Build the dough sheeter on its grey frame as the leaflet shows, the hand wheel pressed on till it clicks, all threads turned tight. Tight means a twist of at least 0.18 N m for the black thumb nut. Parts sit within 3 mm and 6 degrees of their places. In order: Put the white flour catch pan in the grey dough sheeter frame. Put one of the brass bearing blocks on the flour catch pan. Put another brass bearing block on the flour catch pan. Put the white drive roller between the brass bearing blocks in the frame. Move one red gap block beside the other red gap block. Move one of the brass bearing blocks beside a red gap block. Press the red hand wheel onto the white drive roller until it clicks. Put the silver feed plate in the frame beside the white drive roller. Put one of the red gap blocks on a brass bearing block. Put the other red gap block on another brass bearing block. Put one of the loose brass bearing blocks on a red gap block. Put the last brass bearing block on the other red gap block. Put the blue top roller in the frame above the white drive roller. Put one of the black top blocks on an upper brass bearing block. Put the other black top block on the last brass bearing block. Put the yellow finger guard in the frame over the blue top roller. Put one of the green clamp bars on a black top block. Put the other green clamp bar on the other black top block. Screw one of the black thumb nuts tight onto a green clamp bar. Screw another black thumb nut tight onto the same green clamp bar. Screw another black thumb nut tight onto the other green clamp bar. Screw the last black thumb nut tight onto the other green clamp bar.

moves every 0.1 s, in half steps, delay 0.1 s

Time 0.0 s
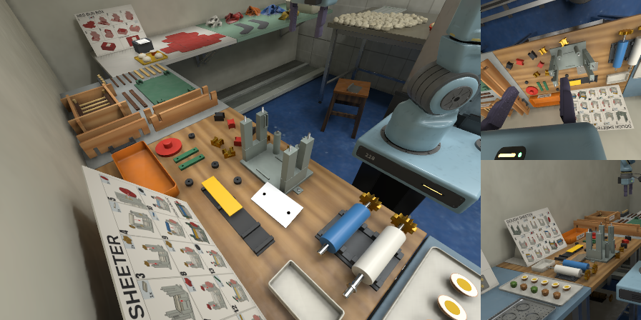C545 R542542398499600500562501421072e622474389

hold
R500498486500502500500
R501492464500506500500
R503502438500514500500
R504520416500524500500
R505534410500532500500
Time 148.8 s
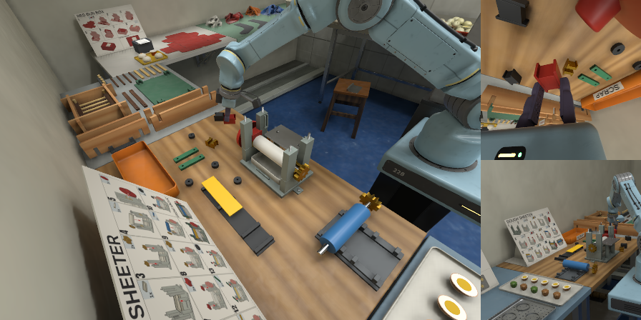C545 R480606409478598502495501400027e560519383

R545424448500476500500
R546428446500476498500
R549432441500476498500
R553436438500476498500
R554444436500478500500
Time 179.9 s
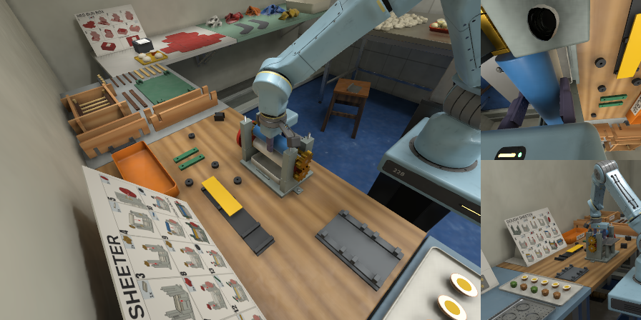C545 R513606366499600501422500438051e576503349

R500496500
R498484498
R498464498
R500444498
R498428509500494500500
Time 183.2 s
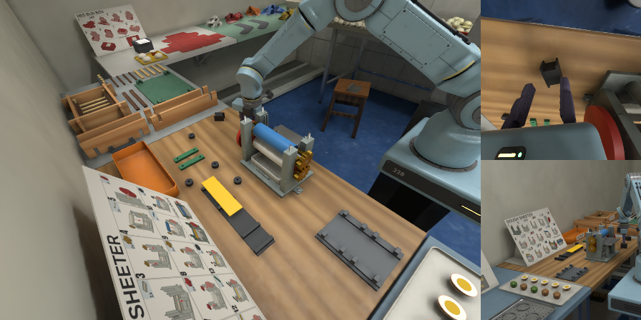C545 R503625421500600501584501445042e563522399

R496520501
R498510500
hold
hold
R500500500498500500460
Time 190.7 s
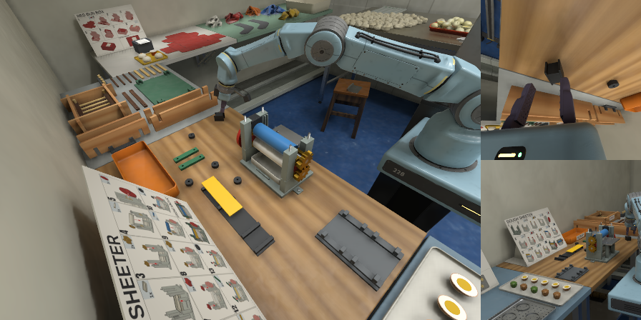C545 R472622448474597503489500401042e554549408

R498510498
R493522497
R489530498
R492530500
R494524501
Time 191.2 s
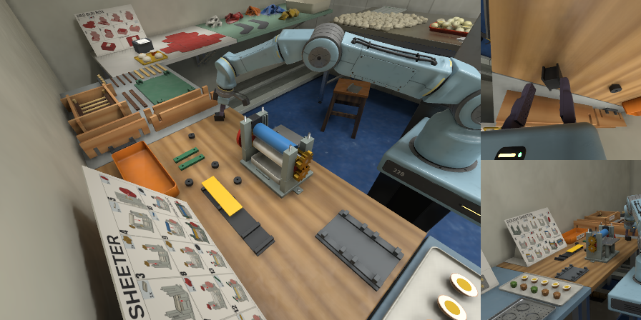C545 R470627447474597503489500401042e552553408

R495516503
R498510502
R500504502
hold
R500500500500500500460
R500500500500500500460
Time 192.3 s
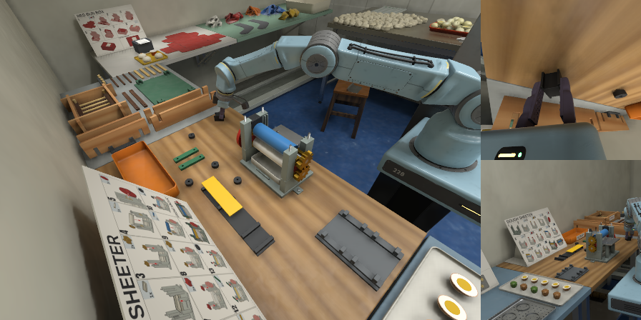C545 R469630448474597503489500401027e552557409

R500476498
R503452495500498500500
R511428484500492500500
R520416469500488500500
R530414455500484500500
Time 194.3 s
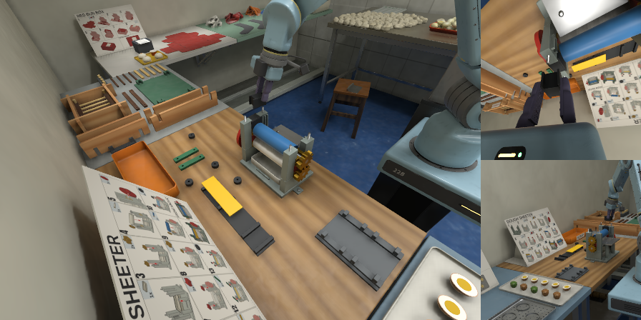C545 R510578387476596490542501409027e593488378

R560502414500482500500
R560510414500482498500
R558518415500482498500
R556524421500484500500
R543530438498490500500
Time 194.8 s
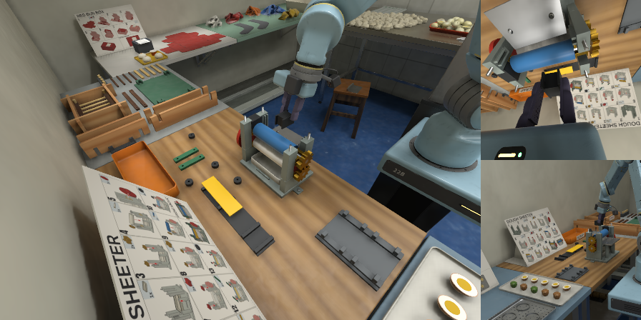C545 R527580363479597486558501418027e604482371

R529530462
R514520481500498500500
hold
R498500500500500500500
hold
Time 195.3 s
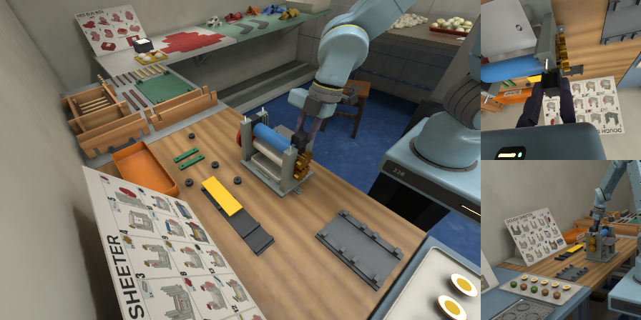C545 R534585353479596484562501421027e606482368

R500500500
hold
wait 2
R498504500
R498510500
R498512500
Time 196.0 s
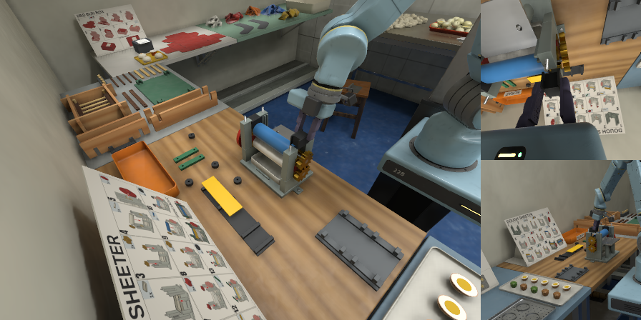C545 R533586353479596484562501421027e605482368

R500514500
R500524500
R500536500
R498534500
R500522500
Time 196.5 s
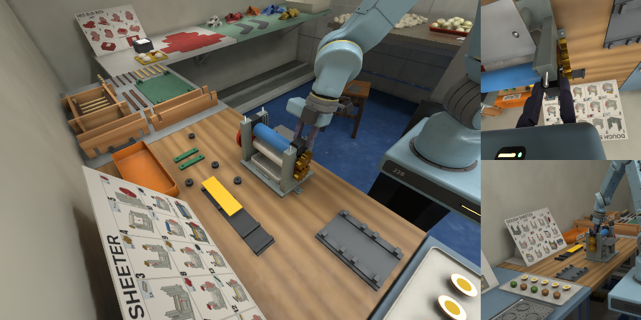C545 R533593353479597484562500421027e601484368

R500512500
hold
hold
R500502498500500500511
hold
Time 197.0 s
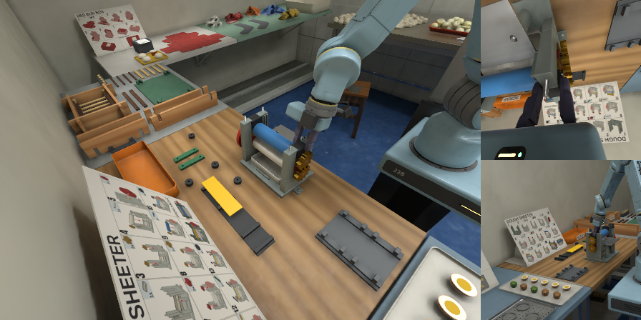C545 R533595353479596484562501421030e599485368

R500500500
hold
R500494500
R502484498
R502466498
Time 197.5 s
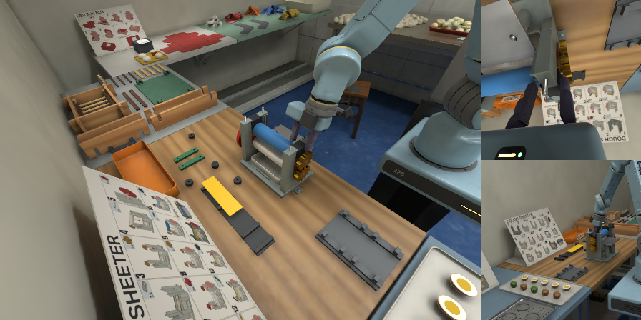C545 R533594353479596484562501421038e599485368

R498444498
R475442499502490500500
R442458495504472499500
R413490493508454498500
R403518495512440498500
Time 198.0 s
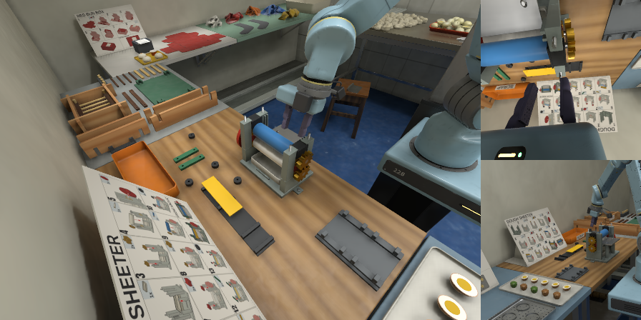C545 R525582352481597484572502431038e602483368

R405538493514430497524
R407548494512428498500
R411556495512426500500
R418562496512428500500
R420568496514428499500
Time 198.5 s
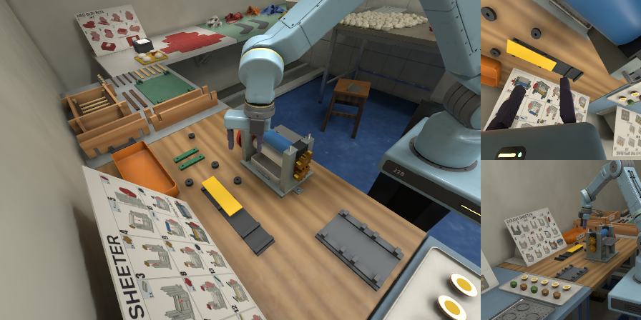C545 R500594351494599488599505491062e576500370

R424574497512430500500
R434582495512428500500
R444590497512432500500
R459586498510448500500
R477574498504472501500
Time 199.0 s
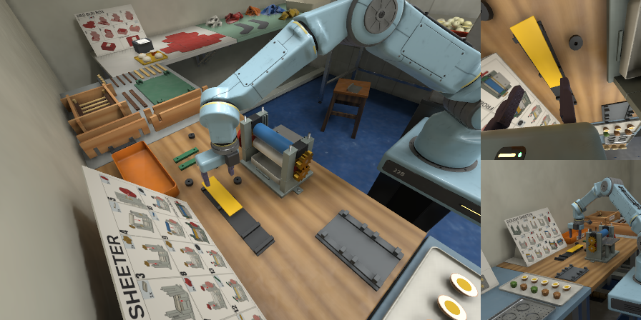C545 R482616350500600498584501554062e555526369

R492548500502490502500
R498522500
R500504498500500500500
R500498500
hold
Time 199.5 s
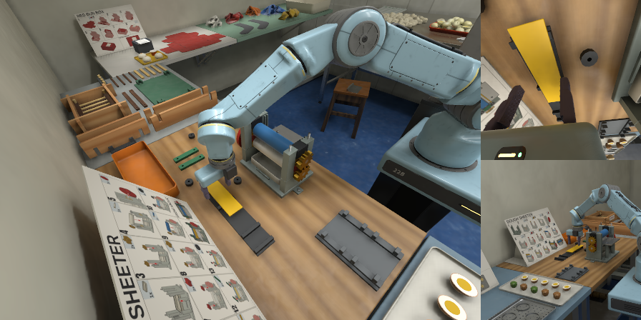C545 R480624350500600500580500561062e551535368

hold
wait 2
R500512500
R500524498498498502500
R500530498
R500530500500500500500
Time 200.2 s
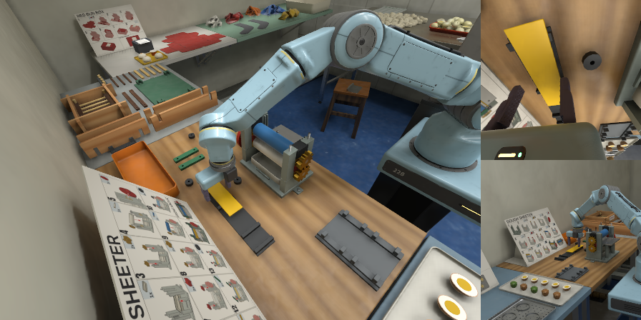C545 R480628350499600499579501561062e550536368

R500526500
R498518498500500500460
R500508498500500500460
R500502498500500500460
R500500500500500500460
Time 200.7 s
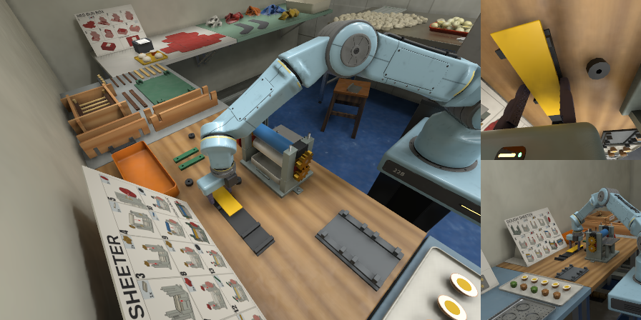C545 R480633349499600500579501561046e549540368

R500500500500500500490
R500500500500500500490
R500496500500500500490
R500478500
R500456500496500503500
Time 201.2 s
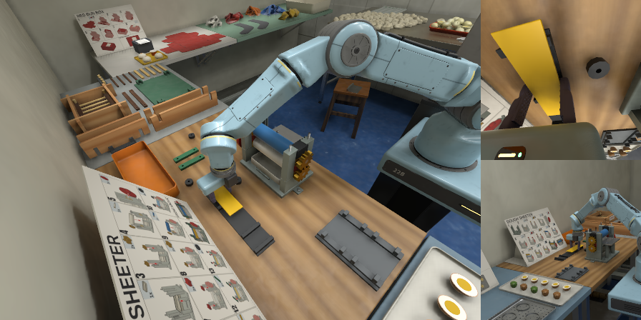C545 R480632350499600500579501561045e549540367

R505430503489500515500
R510414508480500524500
R516410511472500534500e560406584
R523410514466500544500e572408604
R530414518462500544500
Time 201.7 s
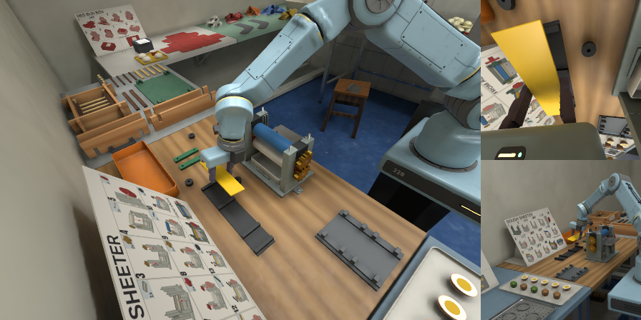C545 R482611351478596483576528559045e558522378

R532424518464500542500
R535434522467500539500
R540438525469500539500
R542444526469498537500
R545454530471498537500
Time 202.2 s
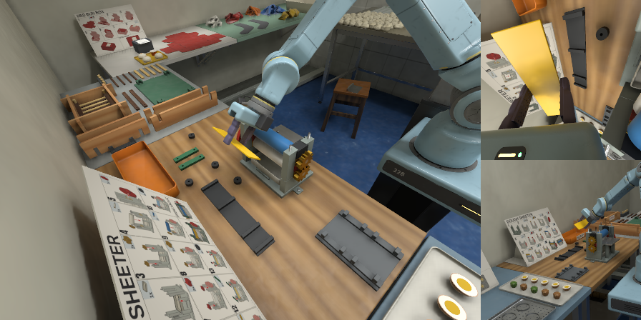C545 R492591357444571457556571543045e578508407

R548460535469500537500
R554464536467500539500
R564476544464500542500e566594638
R573490549462500546500e570616633
R575510550462500546500e562632616
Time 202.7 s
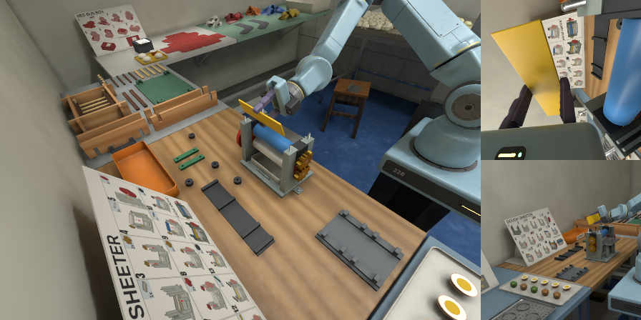C545 R508582368424530443524595518045e596521441

R566528544467498539500e550628588
R549540531478498525500e534602558
R530540516490500510500
R511526506496500503500
hold
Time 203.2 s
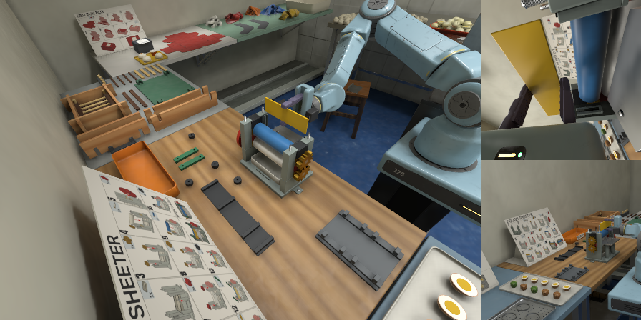C545 R522590377420499440500600499045e608548461

hold
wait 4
R500504500
R500510498500498502500
R500512498
R500512500500500500500
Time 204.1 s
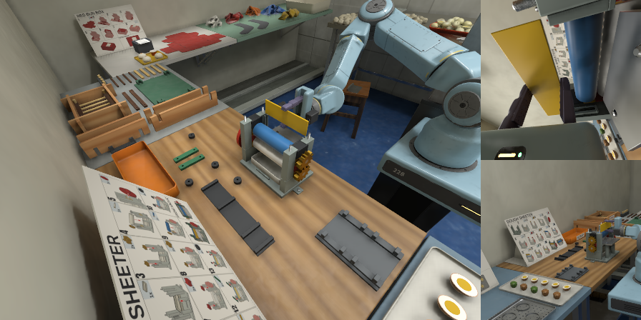C545 R522591377421499439499600499045e608551462

R500512500
R500514500
R500520500
R500528500
R500528500
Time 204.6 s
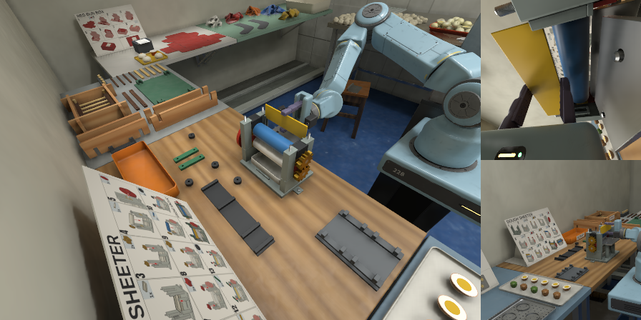C545 R521595377421499439499600499045e607554462

R500522500500500500515
R500512500
hold
hold
R500502500502500498500
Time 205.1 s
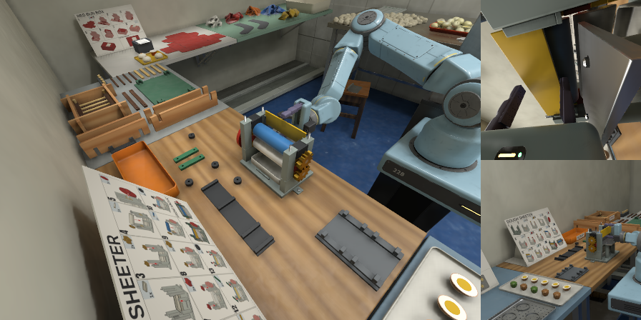C545 R521600377421499439499600499060e605558462

R500508500508500490500
R500514500514500481500
R500518500518500476500e487430474
R500516500518500478500e486436472
R500510500512500487500
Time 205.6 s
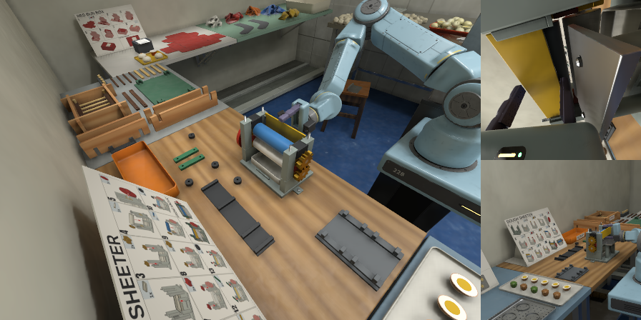C545 R521603377422514440511599508060e603548459

hold
R500500502
hold
R502498502
R509498506
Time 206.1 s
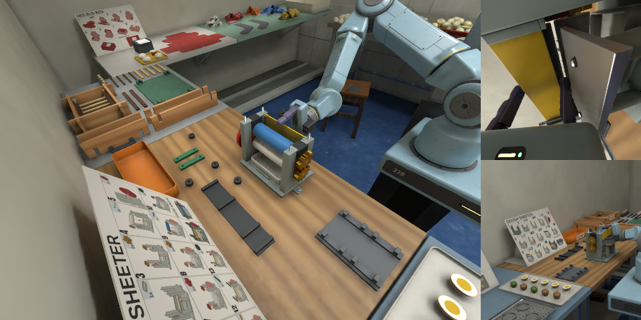C545 R521604377423521440517598513060e602543456

R522494516
R537490529
R546482538500500498500
R549462533498500490500
R545442522498500480500
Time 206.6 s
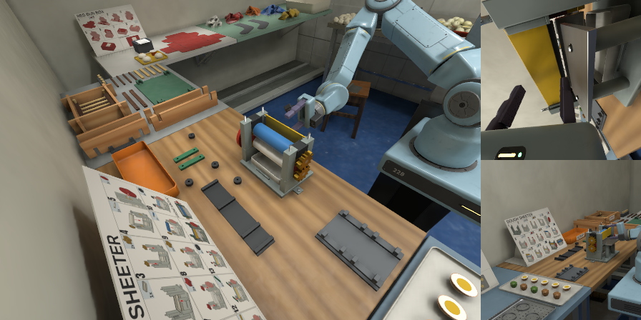C545 R529602383423522440517598513060e613540460

R532432498499498464500
R517430472498498449500
R501436453500504441500
R490448441502508438474
R481458424504510438500
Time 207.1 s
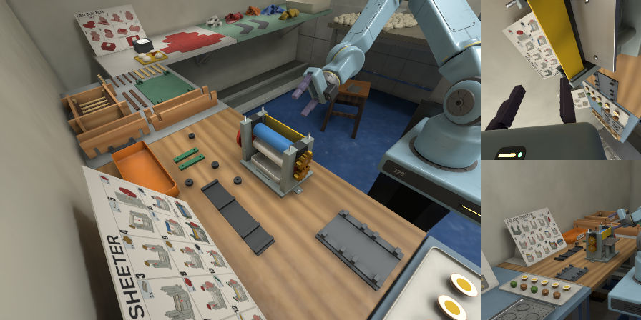C545 R536584380435547440552585511060e626519452

R478470419508514439500
R476486419513518442500
R474498420514522446500e414454397
R472510424515526452500e413480411
R472520430518528458500e410494416
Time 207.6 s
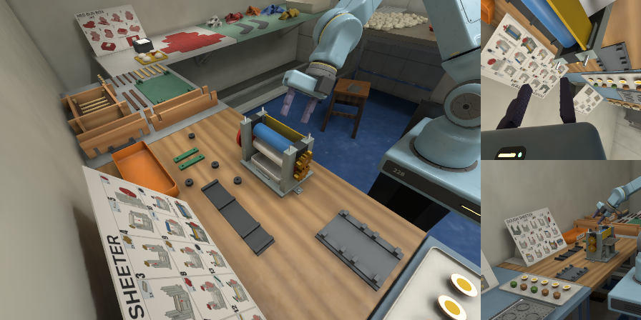C545 R529577357464580452591542503041e606501427

R472526432521530461500e410506420
R472534434522534465500e408520419
R472542432524538469500e408530417
R472548432525544473500e416530405
R470552433524548477500e427530392
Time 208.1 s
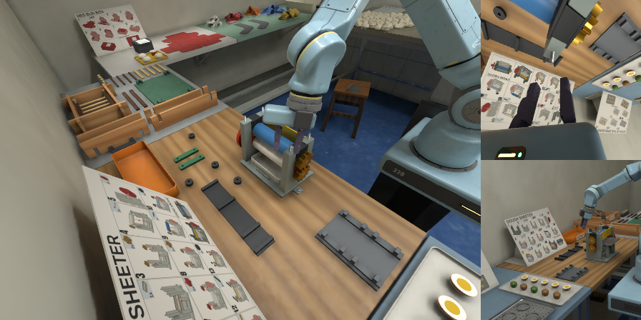C545 R522586338487596475597507478034e580505405

R468556431521552482500e435534389
R468560431520556486500e441540391
R467562429516554491500e447548398
R467560429509550496500
R474550440506536499500
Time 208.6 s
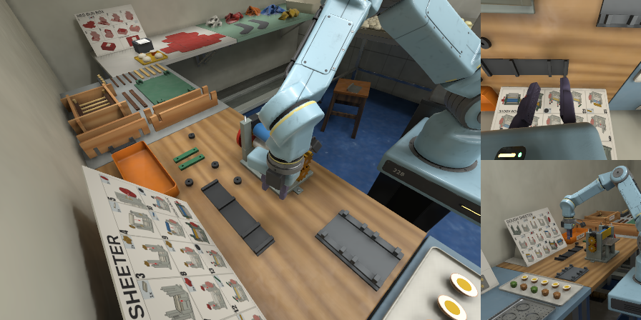C545 R513602319499600497575499434034e562516376

R480538449502518500500
R487522468500506500500
R494508489
hold
hold
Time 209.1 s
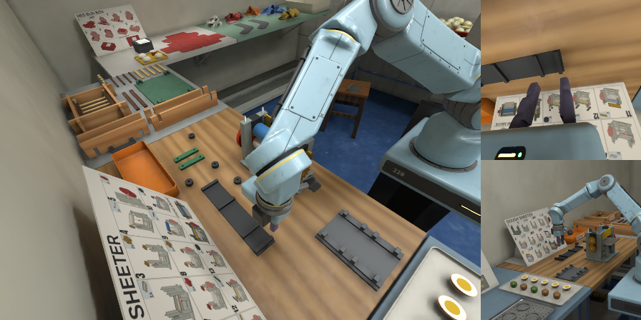C545 R508611308500600500562500422034e557524364

hold
B500498500
B500491500
B500481500
B500472500
B500464500
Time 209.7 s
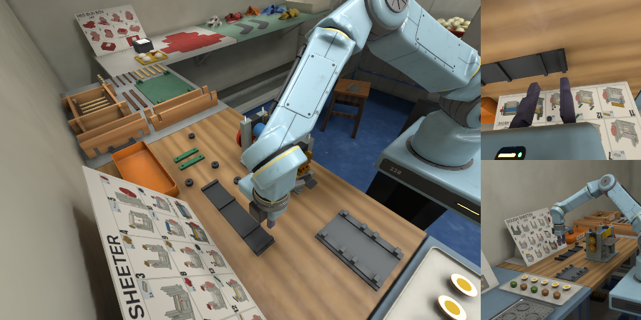C545 R506611311499600500563500422034e554524367

B500456500
B500450500
B500444500
B500440500
B500438500
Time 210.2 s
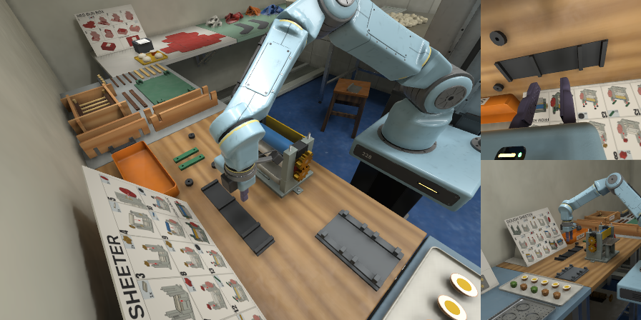C545 R490611330499600500563500422034e539524387

B500434500
B500433500
B500433500
B500436500
B500439500
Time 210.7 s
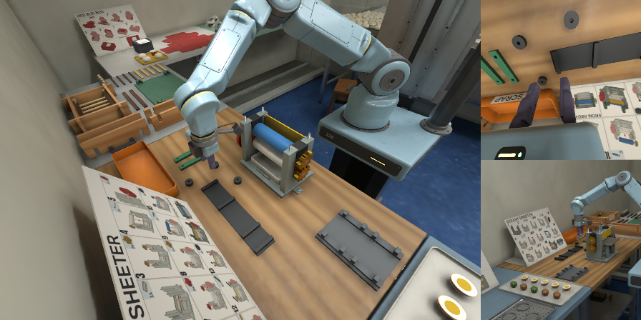C545 R468611359499600499563500422034e516524415

B500443500
B500446500
B500452500
B500460500
B500467500
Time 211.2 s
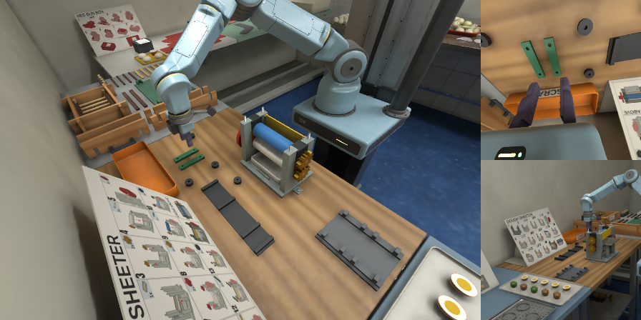C545 R448611383500600499563500422034e497524439

B500475500
B500484500
hold
hold
hold
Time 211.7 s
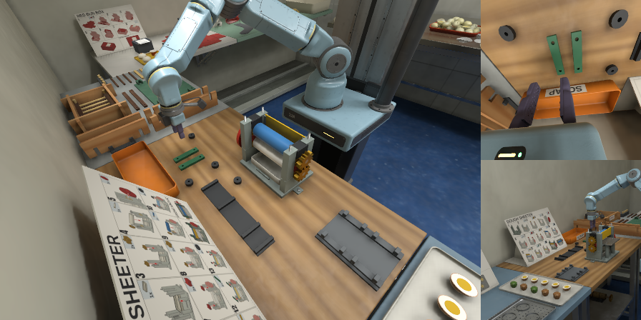C545 R441611392500600499563500422034e490524448

hold
hold
hold
E501500
E514500
E540500
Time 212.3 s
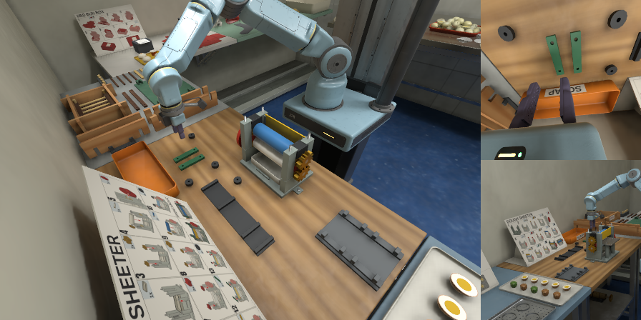C545 R441611392499600499563500422034e490524448

E573500
E603500
E621500
E622500
E608500
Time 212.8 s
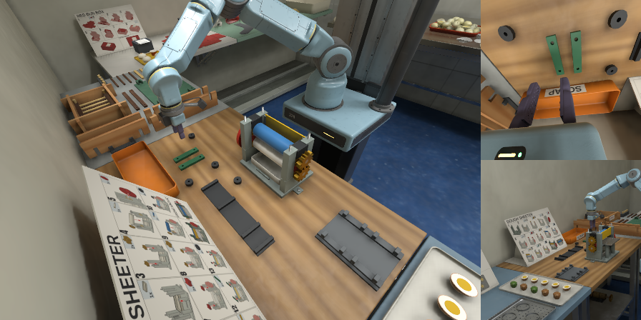C545 R441611392499600499563500422034e490524448

E577500
hold
hold
hold
hold
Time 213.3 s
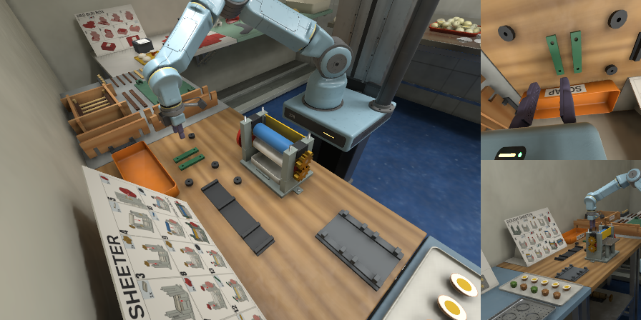C545 R441611392499600499563500422034e490524448

hold
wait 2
R500516500
R500534500
R500550500
R501558503500502500500
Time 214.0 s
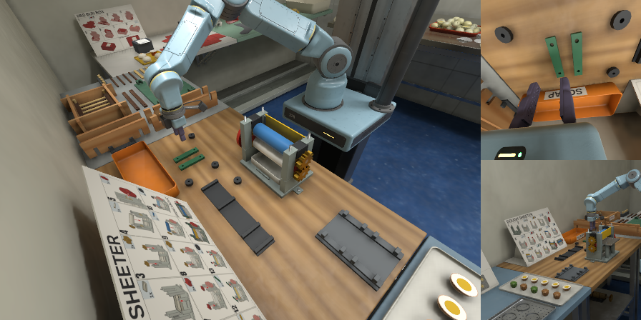C545 R441614392499600499563500422034e489526448

R501552503
R500538500
R501518498
R500506500
hold
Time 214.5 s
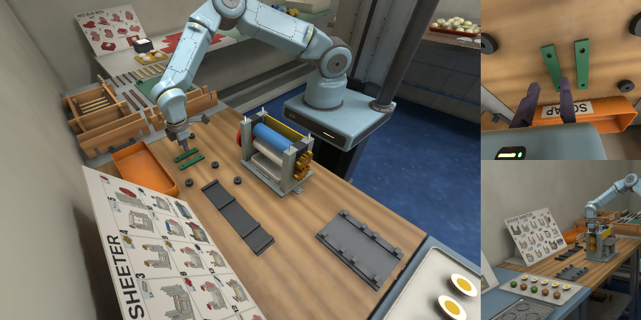C545 R441626392500600499562500422034e486532446

R500500500
hold
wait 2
R498512499
R498524496
R498530496
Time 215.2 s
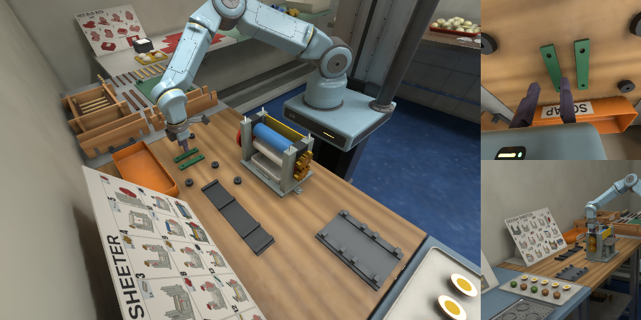C545 R441627392499600499562500421034e486532446

R498528499e489524502
R499524502e489522505
R498520503e494514501
R499510502e497506498
Re498502499
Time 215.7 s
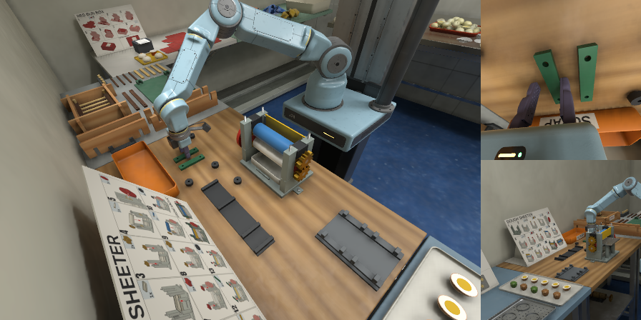C545 R441634392500600500562500421034e483538446

hold
R500500500499500497466
hold
R500500500500500500500
hold
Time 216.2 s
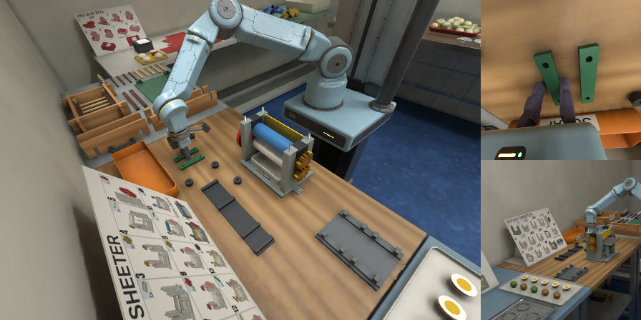C545 R441634392501600499562499421020e483538446

hold
hold
R500496500
R500478500
R503454499
